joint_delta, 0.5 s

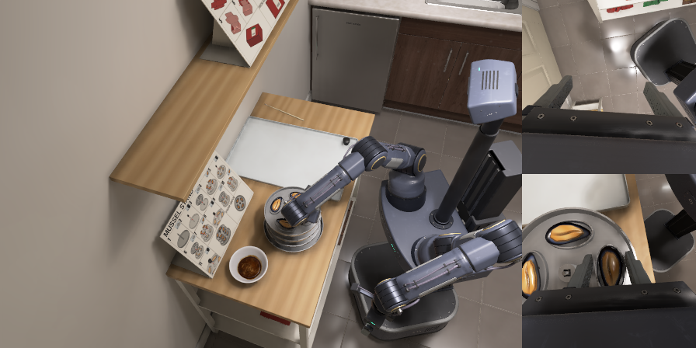R joints -40 57 -27 62 -14 101 148, 483 -82 156, -33 -45 -83, -81 58 1, 49. L joints -6 2 -21 106 -16 65 -54, 377 344 180, 6 -6 -100, -70 -71 0, 110. Torso joints 512. Base. Camera 664 682 1503, -2 -59 -81, -98 16 -10

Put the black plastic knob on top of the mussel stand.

R473348484668460413457500 B500500500
